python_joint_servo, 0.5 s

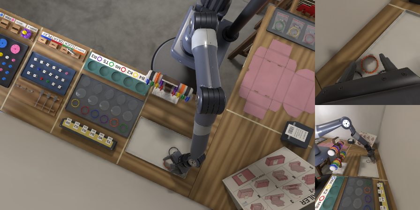R joints -23 75 52 128 -42 92, 729 153 44, 53 -35 -77, -54 -84 1, 72. Torso joints 541. Base. Camera 512 -11 1108, -6 -4 -100, -41 91 -1
arm.servo_j([-0.397, 1.304, 0.905, 2.225, -0.730, 1.611])
arm.gripper.move(0.072)
torso.move(0.541)
base.move(0.000, 0.000, 0.000)

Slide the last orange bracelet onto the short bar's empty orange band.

arm.servo_j([-0.398, 1.359, 0.877, 2.200, -0.713, 1.645])
